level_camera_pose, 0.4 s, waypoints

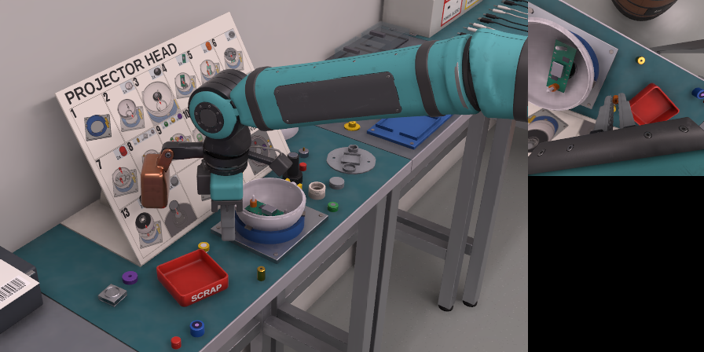R -52 746 989, 0 100 0, 4 0 -100, 11. Camera 803, 0 55 84, 100 -1 0
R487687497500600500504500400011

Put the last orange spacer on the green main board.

R497675504500600500469500405000
